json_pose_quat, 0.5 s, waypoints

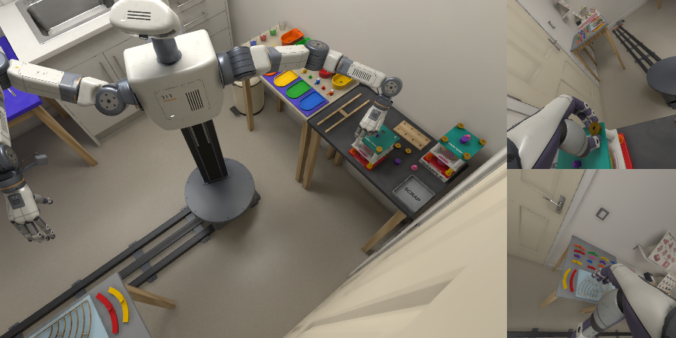R 391 -487 405, 0 0 -100, 100 0 0, 96, tips 15 -12 123, 21 106 124, 4 106 125, -13 107 122, -28 104 102. L 300 657 164, -1 -1 -100, -59 81 0, 17, tips 15 -30 124, 24 -64 125, 6 -59 125, -10 -41 57, -22 -41 52. Base. Camera 891 60 1276, -46 9 -88, 30 95 -6
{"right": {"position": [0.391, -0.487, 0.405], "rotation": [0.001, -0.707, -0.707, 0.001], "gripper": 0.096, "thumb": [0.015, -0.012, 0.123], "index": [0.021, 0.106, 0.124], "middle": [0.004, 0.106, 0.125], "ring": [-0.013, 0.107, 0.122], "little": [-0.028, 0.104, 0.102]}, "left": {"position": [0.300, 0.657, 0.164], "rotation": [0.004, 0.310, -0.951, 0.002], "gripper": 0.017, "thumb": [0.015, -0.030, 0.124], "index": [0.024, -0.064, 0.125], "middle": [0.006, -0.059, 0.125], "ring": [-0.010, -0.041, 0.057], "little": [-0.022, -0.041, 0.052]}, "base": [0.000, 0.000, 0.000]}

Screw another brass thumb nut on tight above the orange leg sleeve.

{"right": {"position": [0.390, -0.487, 0.405], "rotation": [0.000, -0.707, -0.707, 0.000]}, "left": {"position": [0.299, 0.657, 0.165], "rotation": [0.004, 0.295, -0.956, 0.002], "gripper": 0.002, "thumb": [0.015, -0.036, 0.122], "index": [0.023, -0.058, 0.123], "middle": [0.006, -0.056, 0.123], "ring": [-0.010, -0.043, 0.056], "little": [-0.021, -0.041, 0.052]}}
